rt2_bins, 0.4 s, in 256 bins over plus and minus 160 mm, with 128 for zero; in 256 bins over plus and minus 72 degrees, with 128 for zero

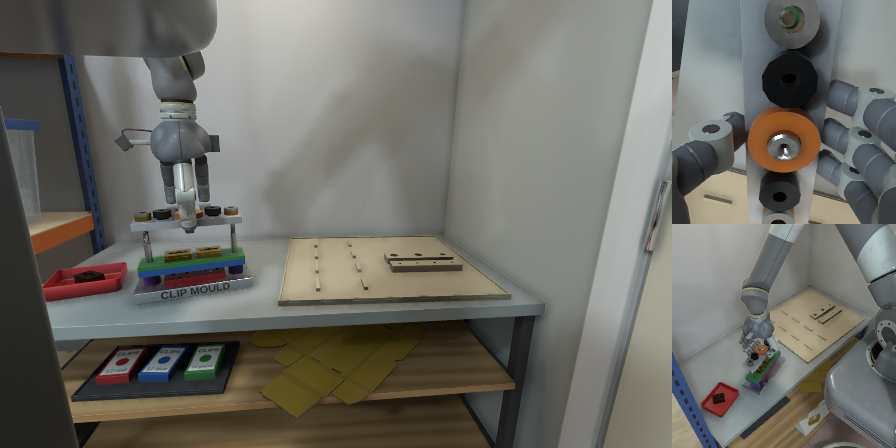R 531 38 148, 1 1 -100, 97 24 2, 49, tips 0 -37 175, 30 35 177, 0 35 178, -30 35 178. Camera -124 -149 292, 96 -14 -25, -15 -99 1

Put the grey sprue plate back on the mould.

0 128 128 120 128 128 128 197 128 128 128 128 128 128 128 128 128 128 128 128
